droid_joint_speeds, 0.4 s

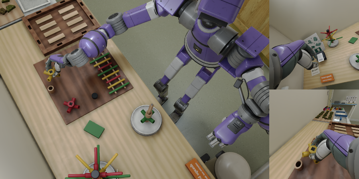R joints 68 38 -32 74 5 -85 117, 652 -433 91, 55 -3 -83, -6 -100 -1, 27, tips 15 24 125, 24 67 125, 6 67 125, -10 41 59. L joints 120 59 -40 101 79 -115 33, 451 318 449, 0 0 -100, -100 0 0, 14, tips 15 -32 124, 23 -61 125, 6 -61 125, -10 -40 66. Torso joints 458. Base. Camera 817 237 1266, -32 -25 -92, -72 69 6

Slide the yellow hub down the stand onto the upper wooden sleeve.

[-0.27, 0.33, 0.11, 1.14, 0.44, -0.17, -0.26, 0.88, 0.001, 0.018, -0.010, -0.002, -0.008, -0.002, 0.001, -0.008, -0.004, 0.000, 0.003, -0.004, 0.00, 0.00, 0.00, 0.00, 0.00, 0.00, 0.00, 0.86, 0.000, 0.000, 0.000, 0.000, 0.000, 0.000, 0.000, 0.000, 0.000, 0.000, 0.000, 0.000, 0.000, 0.000, 0.000, 0.000]
